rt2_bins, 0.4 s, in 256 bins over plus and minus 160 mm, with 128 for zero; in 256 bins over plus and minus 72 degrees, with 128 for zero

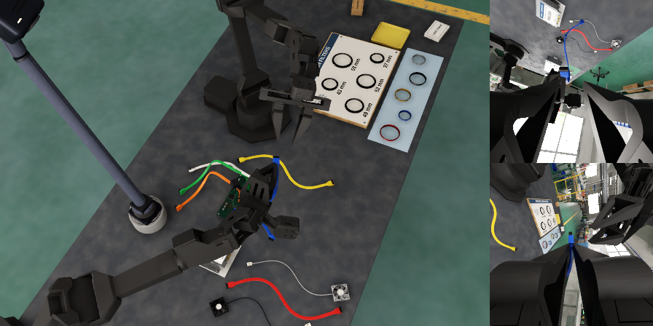R 330 163 336, -11 98 -19, 10 20 97, 4. L 324 224 370, 20 -69 -69, 86 47 -21, 29. Camera 643 -285 1234, -35 40 -85, 82 57 -7

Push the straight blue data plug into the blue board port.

0 118 107 98 109 88 164 255 122 158 81 126 114 116 142
